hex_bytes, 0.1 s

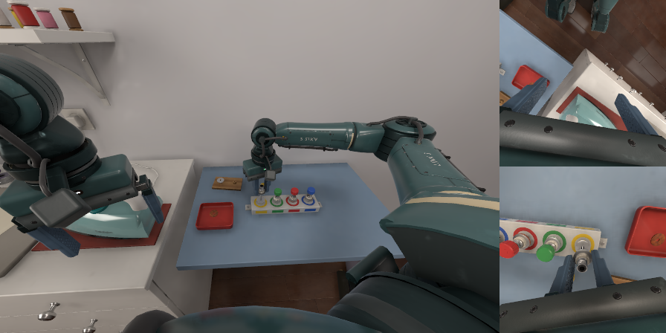R 39 401 399, 0 100 0, -92 1 -38, 28. L -215 247 154, 0 100 0, -88 0 -48, 110. Base. Camera 494, 0 61 80, 100 0 0

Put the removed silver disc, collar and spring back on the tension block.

7FF80182A800800800D0C800800800800800800000800800800
